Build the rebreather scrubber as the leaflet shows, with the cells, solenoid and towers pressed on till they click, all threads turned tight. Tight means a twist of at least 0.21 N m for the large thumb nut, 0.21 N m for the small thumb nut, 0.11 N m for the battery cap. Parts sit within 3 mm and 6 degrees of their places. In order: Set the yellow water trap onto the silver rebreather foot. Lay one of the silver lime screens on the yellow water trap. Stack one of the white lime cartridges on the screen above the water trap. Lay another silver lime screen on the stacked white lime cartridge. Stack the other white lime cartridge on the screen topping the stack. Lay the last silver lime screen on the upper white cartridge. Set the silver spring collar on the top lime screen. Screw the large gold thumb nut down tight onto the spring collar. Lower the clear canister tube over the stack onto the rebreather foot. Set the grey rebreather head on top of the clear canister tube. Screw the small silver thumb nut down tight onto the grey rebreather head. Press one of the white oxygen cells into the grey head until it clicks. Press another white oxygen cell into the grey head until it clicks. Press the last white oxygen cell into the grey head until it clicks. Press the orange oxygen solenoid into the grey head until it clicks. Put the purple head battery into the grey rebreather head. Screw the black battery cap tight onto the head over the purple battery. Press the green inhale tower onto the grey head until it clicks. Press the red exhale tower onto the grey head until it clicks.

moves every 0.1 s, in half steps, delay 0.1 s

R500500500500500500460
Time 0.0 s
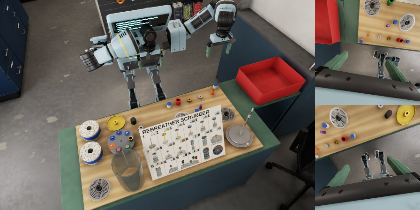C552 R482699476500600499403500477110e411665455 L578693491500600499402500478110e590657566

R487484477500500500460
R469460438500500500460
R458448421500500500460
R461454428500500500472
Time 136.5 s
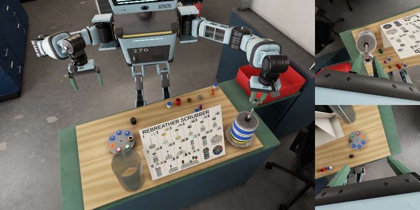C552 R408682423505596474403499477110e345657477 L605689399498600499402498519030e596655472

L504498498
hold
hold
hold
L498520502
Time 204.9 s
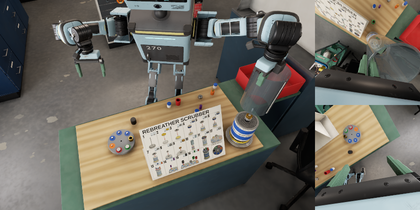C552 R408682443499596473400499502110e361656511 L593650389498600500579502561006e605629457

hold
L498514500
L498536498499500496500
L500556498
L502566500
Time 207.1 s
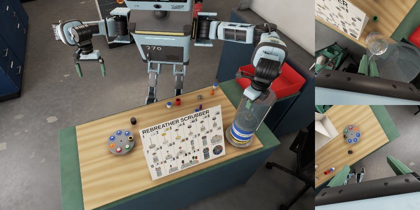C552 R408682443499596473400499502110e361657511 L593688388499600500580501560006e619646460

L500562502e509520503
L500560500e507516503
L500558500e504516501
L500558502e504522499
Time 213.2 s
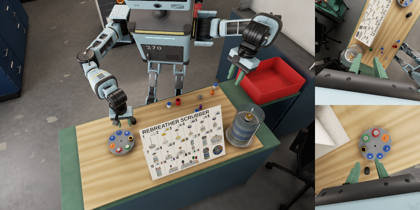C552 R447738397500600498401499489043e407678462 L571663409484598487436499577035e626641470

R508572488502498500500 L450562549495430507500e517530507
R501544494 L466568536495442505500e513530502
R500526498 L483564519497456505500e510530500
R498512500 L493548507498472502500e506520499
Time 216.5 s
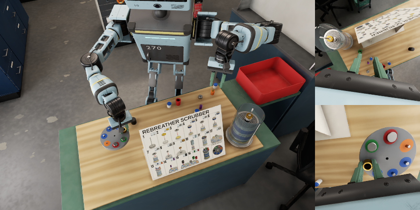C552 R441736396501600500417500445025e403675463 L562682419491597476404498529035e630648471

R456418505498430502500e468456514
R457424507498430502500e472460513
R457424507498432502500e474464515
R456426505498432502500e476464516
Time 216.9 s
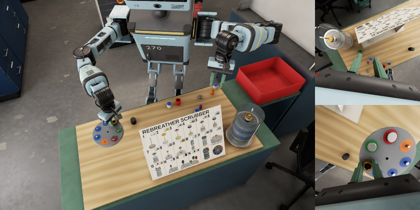C552 R433722397500600500450500413025e398669466 L562682419491597476404498529035e630648471

R456426505498430502500e477464518
R457424507498430500500e478464516
R455422508498432500500e480464516
R452418506496432501500e482464515
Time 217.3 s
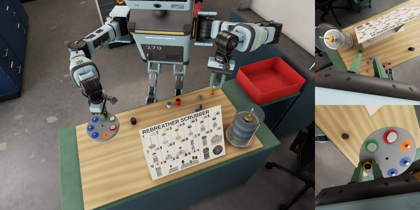C552 R422704399500600501508501400025e392659469 L562682419491597476404498529035e630648471

R450416506496432501500e483466519
R455420508496440501500e487462517
R461430507498454500500
R468448505498468500500
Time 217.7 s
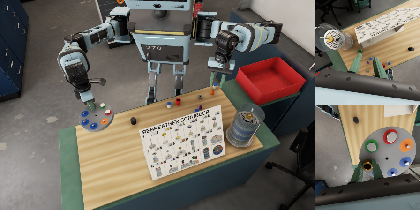C552 R411688401499600500550501414025e390652472 L562682419491597476404498529035e630648471

R478462502498480498500
R490478502498490498500
R498490500
hold
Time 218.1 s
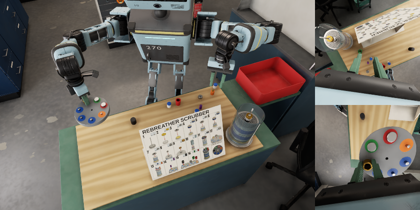C552 R408683401499600500559500419025e390650473 L562682419491597476404498529035e630648471

hold
hold
B500500504
B499500512
B499500521
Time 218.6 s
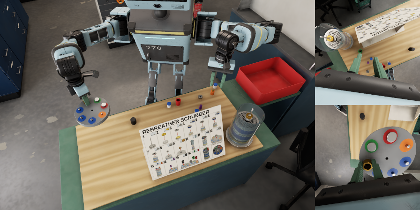C552 R410683400499600500560500420025e391650471 L563682420491597476404498528035e631648473

R504494501496500499500 B499500528
B498500536
R500496500 B497500543
B497500551
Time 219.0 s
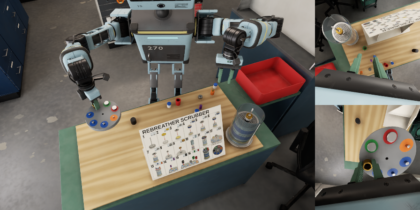C552 R426683392500600499568500426025e399650461 L576682428494597475402498518035e638648488

B497500557
B497500562
B496500567
B496500572
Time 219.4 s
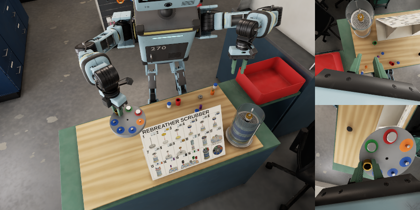C552 R456683381500600499580500440025e416650444 L597682445498597474400498499035e646648516

B496500576
B496500578
B496500581
B496500582
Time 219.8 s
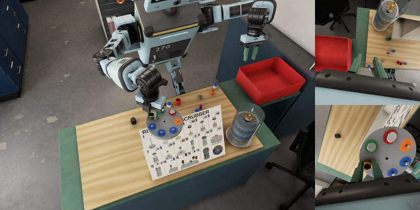C552 R497683377500600499592500461025e443650428 L618682472505597474403498475035e649648552

B495500582
B495500580
B496500579
B496500577
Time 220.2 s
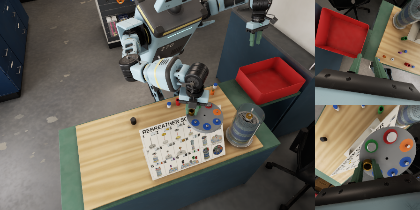C552 R538683382500600499599500485025e474650419 L633682504511597476412498452035e643648590

B496500574
B496500570
B496500565
B497500560
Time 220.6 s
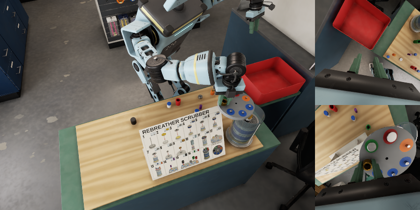C552 R572683395500600499600500507025e501650417 L638682535516597479425498434035e630648620

B497500555
B498500548
B498500540
B498500532
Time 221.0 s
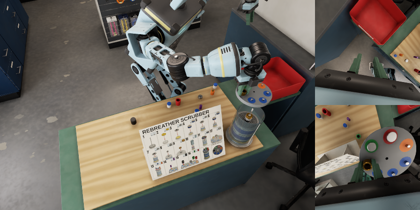C552 R594683408501600499598500522025e521650419 L639682556519597482435498424035e617648639

R500496500499500498500 B498500525
B499500516
R501494502501500497500 B500500508
R502496499502500496500
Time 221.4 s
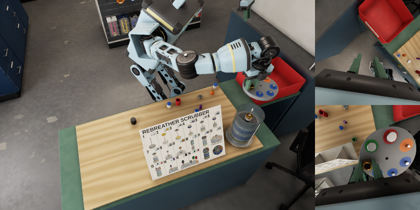C552 R602683414500600498596500527025e528650421 L638682564520597483440498420035e612648646

hold
hold
R499494503
hold
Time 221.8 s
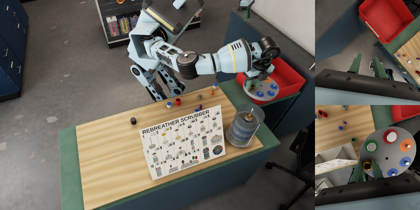C552 R602683414501600499596499527025e528650421 L638682564520597483440498420035e612648646

hold
R500498500
R503506501
R506514499
R504510500
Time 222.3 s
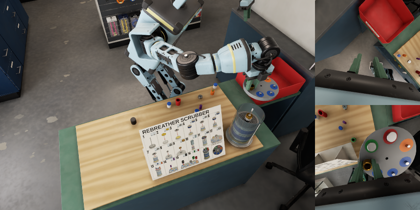C552 R602685414501600499596499527025e528651421 L638682564520597483440498420035e612648646

R503502501
hold
hold
hold
hold
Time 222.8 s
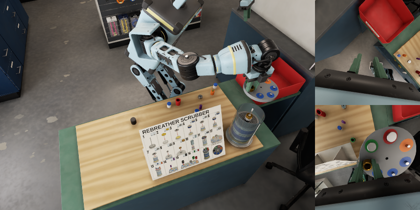C552 R603686414501600499596500527025e528652421 L638682564520597483440498420035e612648646

R490498483
R479500464
R473502449
R470504443500500496500
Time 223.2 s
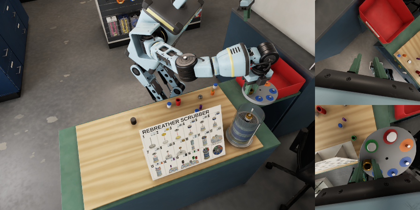C552 R600687409501600499596500527025e526652419 L638682564520597483440498420035e612648646

R467506443498502497500
R468506444498502497500
R479510459
R488516475e488502491
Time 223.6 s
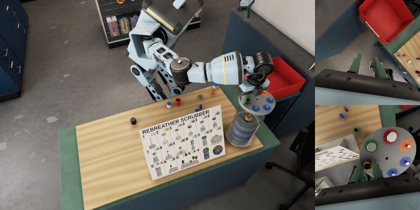C552 R593690395502600498597499526025e520655415 L638682564520597483440498420035e612648646

R494518490499500498500
R498514497
R500508500
R498504501
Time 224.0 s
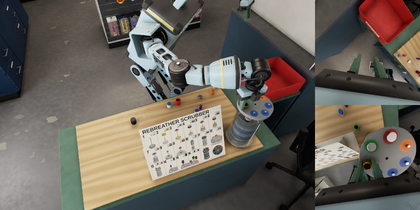C552 R592694394501600497596499526025e518656414 L638682564520597483440498420035e612648646

hold
R501496502
hold
hold
hold
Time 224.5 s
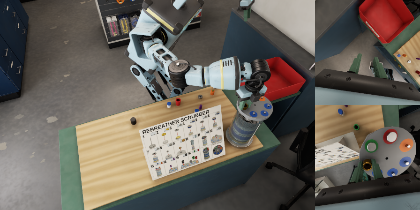C552 R592694394502600497597499526025e518656414 L638682564520597483440498420035e612648646

R500498500
R499500503500502496500
R499502503
R500504500
R500506500
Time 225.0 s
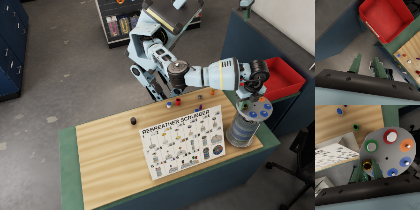C552 R592696394502600497597498525025e517657414 L638682564520597483440498420035e612648646

R501508502
R501508502
R500506500
R500504500
